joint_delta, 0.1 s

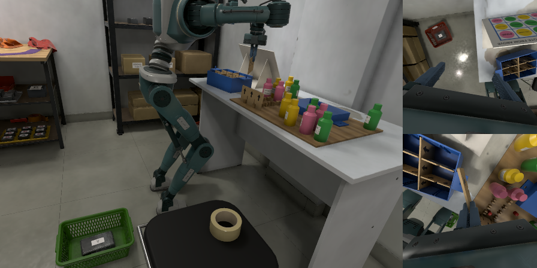R joints 96 43 -92 118 -85 90 24, 387 -141 945, 0 0 -100, 77 -64 0, 3. L joints 136 51 -125 83 -63 96 10, 482 351 1108, 1 0 -100, -26 -97 0, 110. Torso joints 354. Base. Camera -321 -1284 1119, 33 84 -43, 94 -34 7

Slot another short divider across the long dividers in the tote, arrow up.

R496410504480500488720497
